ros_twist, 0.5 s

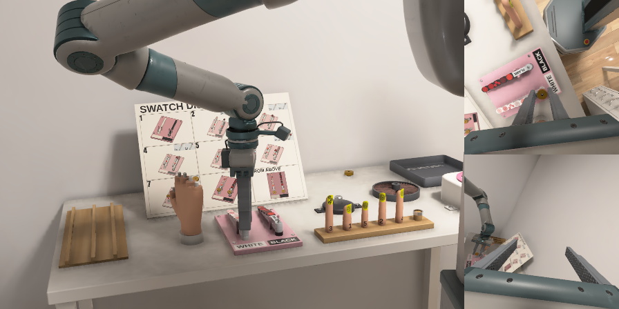R 546 -80 562, 35 94 -7, 87 -29 40, 128. L 358 411 55, 0 1 -100, -100 -1 0, 33. Camera -738 311 498, 96 11 -26, 10 -99 -4

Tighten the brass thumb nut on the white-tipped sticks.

right_twist: {linear: {x: 0.000, y: 0.000, z: 0.000}, angular: {x: 0.00, y: 0.00, z: 0.00}}
right_gripper: {position: 0.128}
left_twist: {linear: {x: -0.002, y: -0.001, z: 0.000}, angular: {x: 0.00, y: -0.02, z: -0.04}}
left_gripper: {position: 0.000}
